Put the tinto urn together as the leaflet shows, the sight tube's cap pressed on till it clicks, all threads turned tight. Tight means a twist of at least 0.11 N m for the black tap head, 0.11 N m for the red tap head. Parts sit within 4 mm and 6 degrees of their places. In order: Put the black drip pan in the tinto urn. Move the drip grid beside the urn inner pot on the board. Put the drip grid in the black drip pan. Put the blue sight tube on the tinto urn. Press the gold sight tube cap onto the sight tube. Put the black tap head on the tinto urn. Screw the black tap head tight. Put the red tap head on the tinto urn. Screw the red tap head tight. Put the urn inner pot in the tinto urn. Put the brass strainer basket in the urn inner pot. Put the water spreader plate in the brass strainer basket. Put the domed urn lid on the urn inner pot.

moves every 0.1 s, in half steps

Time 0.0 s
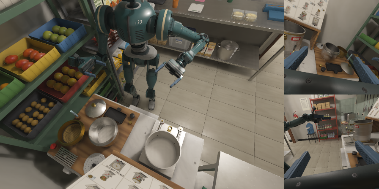C557 R422650398593507463464489407110e399689475 L521641365428507431432475569110e602652464

hold
B500501501
B501504502
B502509505
B503514507
B504519510
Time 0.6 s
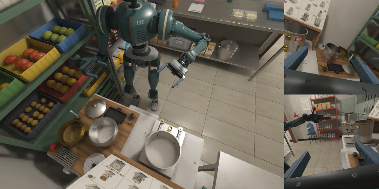C557 R426650395593507464465489407110e402689473 L525641364428507430431475568110e606652464

B505523512
B506526514
B506529516
B507532518
B507535519
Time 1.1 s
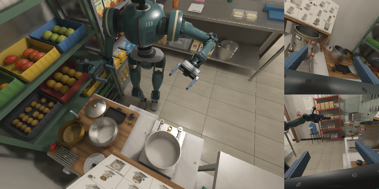C557 R444650386595507469470489405110e416689461 L545641360432507427428475564110e619652464

B508537519
B508537520
B508538521
B508538521
B508539521
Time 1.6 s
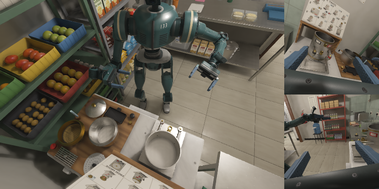C557 R470650374597507477477489403110e436689447 L572641355438507422423475559110e639652465

B508537520
B508536519
B507534518
B506531517
B506527515
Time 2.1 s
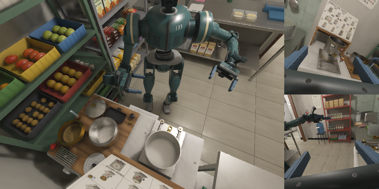C557 R495650364598507484484489402110e456689435 L598641353444507418419475553110e657652467

B506524513
B505521511
B503517509
B502512507
B502508505
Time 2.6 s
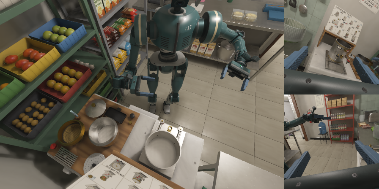C557 R509650360599507487488489401110e467689429 L613641353447507416417475550110e667652469

hold
hold
hold
hold
hold
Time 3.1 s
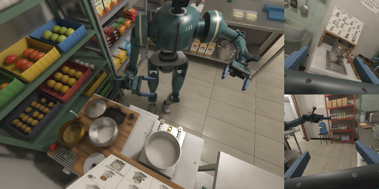C557 R510650360599507488488489401110e468689429 L614641353447507415417475550110e668652469

hold
hold
hold
R500508500e500508500 L500508500e500508500
R500524500e500524500 L500524500e500524500
R500540500e500538502 L500540500e500540500
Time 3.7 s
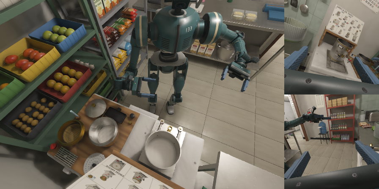C557 R510654360599507488488489401110e468691429 L614645353447507415417475550110e668654469

R500552500e502544504 L500550500e498548502
R500552500e502544504 L500552500e496548502
R500548500e502544502 L502548500e498544502
R500542500e500542500 L502544500e500542500
R500540500e498542498 L500540500e502540498
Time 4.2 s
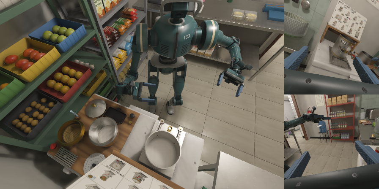C557 R510667360599507488488489401110e468703429 L614658353447507415417475550110e667666470

R500540500e498542498 L500540500e502542498
R500536500e498542496 L500536500e502542498
R500522500e498532494 L500522500e504530496
hold
hold
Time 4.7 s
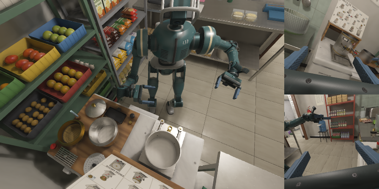C557 R510673360599507488488489401110e468711428 L614664353447507415417475550110e668675469

hold
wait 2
R500500500
R502494500498500498500
R504484498496498496500e492496495
R508474497495498492500e484492493
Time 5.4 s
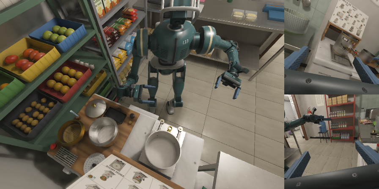C557 R510671360599505488489488401110e467711428 L614664353447507415417475550110e668675469

R510462495495498490500e481490491
R512452497493496485500e477488488
R512442497491494481500e471486486
R512434495493494478500e465482484
R514424495496494474500e461478481
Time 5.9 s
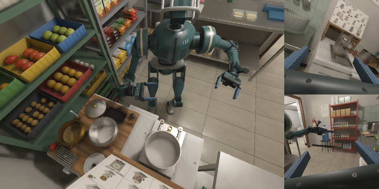C557 R514658358599490492491484402110e460707424 L614664353447507415417475550110e668675469

R512418495498496472500e459474481
R509418493504496470500e455470483
R505418486510498469500e451464483
R499422478516500467500e449460485
R496426468522502467500e447456484
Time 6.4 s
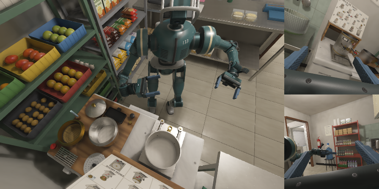C557 R516638356594467494490490401110e448698419 L614664353447507415417475550110e668675469

R491436455530508470500e447452486
R484450441536514472500e447448490
R479468426544518475500e446442494
R472488412550524479500e446438496
R464508403555530486500e448434501
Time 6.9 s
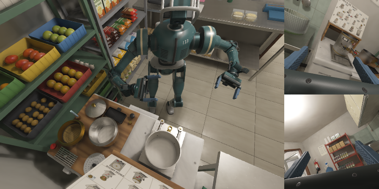C557 R511624338580450466479530407110e433684417 L614664353447507415417475550110e668675469

R457528401557536492500e452432503
R448546404556542500500e458430503
R442560414554544508500
R439564430549546515500e466430506
R433564447545546523500e470430506
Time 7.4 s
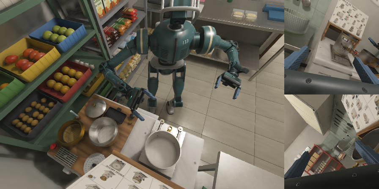C557 R497636315558478421450566445110e422665418 L614664353447507415417475550110e668675469

R430562467542544531500e473430508
R427558483540542535500
R424554499538538537500
R419552513538536537500e483444517
R414552526538532537500e487448519
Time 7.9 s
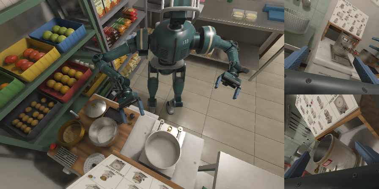C557 R477651311524523406418557494110e417649421 L614664353447507415417475550110e668675469

R415550536538530535500e486460523
R417550547538528531500e491466521
R422544555538526529500e491470521
R426540559536522524500e493476522
R434536560535518522500e490482523
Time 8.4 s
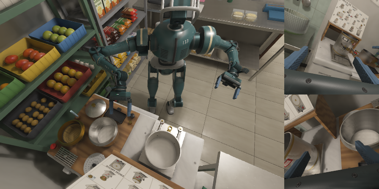C557 R456664324490556418409529530110e414640427 L614664353447507415417475550110e668674469

R442534560533516518500e495484522 Le500500500
R450528559531514516500e497488518
R458522555527512514500e499492516
R469518546523510510500e499494514
R475514538520508507500e499496510
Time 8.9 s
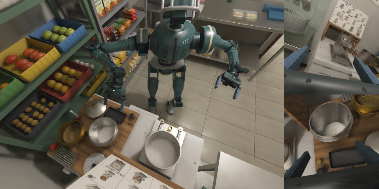C557 R443671339473573437411506545110e412637433 L614664353447507415417475550110e668674469

R482510529516504505500e499496508
R489506519510502503500e500496506
R493502510504502502500
hold
hold
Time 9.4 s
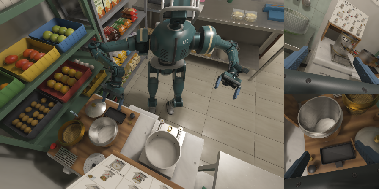C557 R440672344469577444412500548110e412637434 L614664353447507415417475550110e668674469

hold
R504520506
R509542517
R510564527
R512576533500500498460
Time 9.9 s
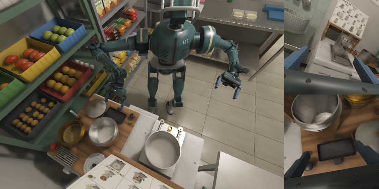C557 R442682347469576444412500548110e412638436 L614664353447507415417475550110e668674469

R514580535500500498460
R514578533500500500460
R512560527500498500460
R509542519500498500462
R503520510500500500500
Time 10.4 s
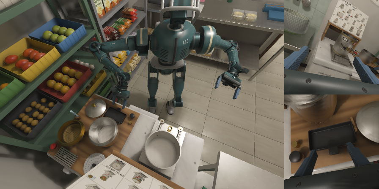C557 R445698354469576443412500547068e411641439 L614664353447507415417475550110e668674469

hold
hold
hold
hold
hold
R496518496
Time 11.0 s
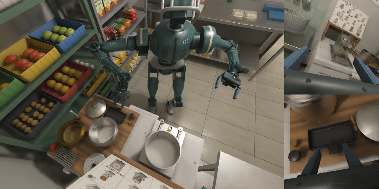C557 R445698354469577443412500547053e411641439 L614664353447507415417475550110e668674469

R494534494
R496538494
R498532496
R498530500
R500526500500498500500
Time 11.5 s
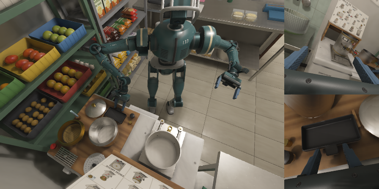C557 R444708353470577443412500547053e412643437 L614664353447507415417475550110e668674469

R502516500
hold
hold
R500500500500500500463
hold
hold
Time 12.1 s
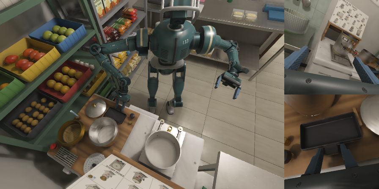C557 R444709353470577443412500547038e412643436 L614664353447507415417475550110e668674469

hold
hold
hold
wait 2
R500478502
R504452502
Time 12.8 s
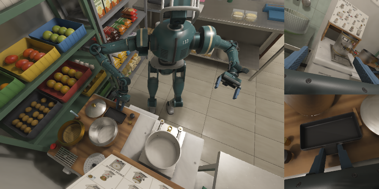C557 R444709353470577443412500547029e412643437 L614664353447507415417475550110e668674469

R516426507
R533418512
R562434504
R589464490500498500500e516492411
R602492477e530492384
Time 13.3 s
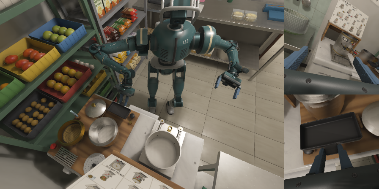C557 R457692354470577443411500546029e413640430 L614664353447507415417475550110e668674469

R602504473
R604512471
R602514469500498500500
R600516467
R602514467
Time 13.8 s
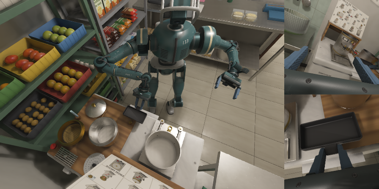C557 R484694346470577443411499546029e429642399 L614664353447507415417475550110e668674469

R603512463500498498500
R601510461e591510426
R599510459e595504434
R599508457
R597508456
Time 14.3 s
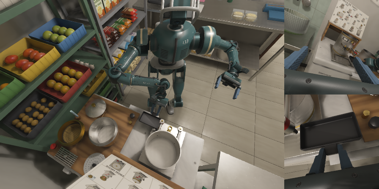C557 R508697336471577443411500545029e453645379 L614664353447507415417475550110e668675469

R597508456500498500500
R591512456
R583514457
R560516466498498500500
R538516474
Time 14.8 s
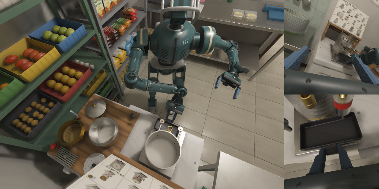C557 R532700325471577443411499545029e476648372 L614664353447507415417475550110e668674469

R515512487
hold
hold
R500500500
hold
R502500496500498500500
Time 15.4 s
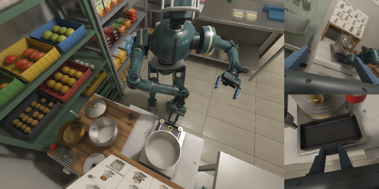C557 R535702323472577443410500544029e479649372 L614664353447507415417475550110e668675469

R504502494
R504506496
R502510500
R500512500
R500510498
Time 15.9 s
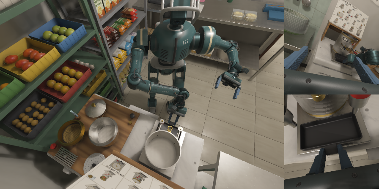C557 R536704322472577442410500543029e479650372 L614664353447507415417475550110e668675469

R498510496
R498510496
R498510498
R500510500
R500510500
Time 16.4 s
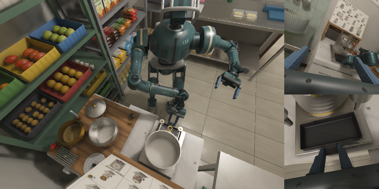C557 R535706321472576442410500543029e479651372 L614664353447507415417475550110e668675469

hold
R500500500
hold
hold
hold
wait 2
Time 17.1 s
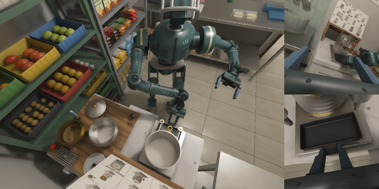C557 R535706321472577442410500543029e479651372 L614664353447507415417475550110e668675469

R500502500502500500523
hold
hold
hold
hold
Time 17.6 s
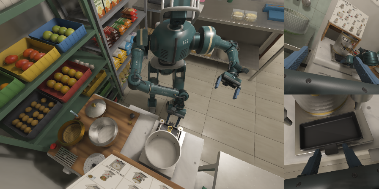C557 R535706321472577443410500543052e479651372 L614664353447507415417475550110e668675469

hold
R502492504
R505474514
R508452527500496500500
R506432534500490500500
R491424540500484500500
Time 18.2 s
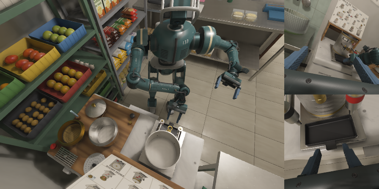C557 R537697326474577442408500540052e478647372 L614664353447507415417475550110e668675469

R463428538500480500500
R441432536500476500500
R430440533500476500500
R424444531500476500500
R422448529502478500500
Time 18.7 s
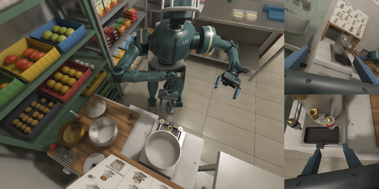C557 R522680336487577437402500520052e455638378 L614664353447507415417475550110e668675469

R420450529502478500500
R420452529500478500500
R422452529500478500500
R426454527500480500500
R436462522500484500500
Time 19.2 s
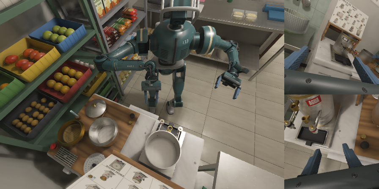C557 R502667344500577436400500500052e429633398 L614664353447507415417475550110e668675469

R453474517500488500500
R471484510500492500500
R488492503
hold
hold
